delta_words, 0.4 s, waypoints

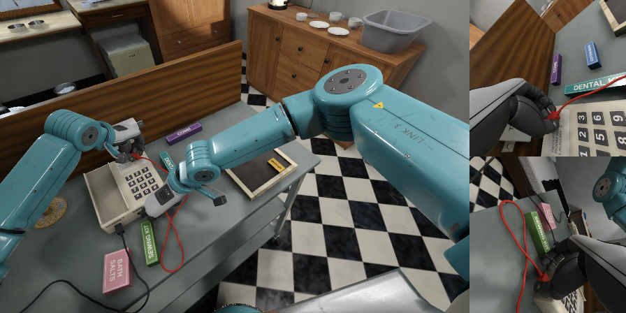R -188 519 258, -24 91 33, -81 0 -59, 31, tips 15 23 124, 24 69 125, 7 69 125. L -298 476 408, -14 99 4, -25 0 -97, 11, tips 15 -34 124, 24 -60 125, 6 -59 125. Base. Camera 554, 0 77 64, 100 0 0

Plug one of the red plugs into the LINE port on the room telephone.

R right 2 up 41 near 4 cw 1 close 2t501501500i500500500m500500500 L right 10 up 26 away 9 tipaway 2 cw 19 tipleft 1 close 11t501487496i499507498m500508497 B500500500
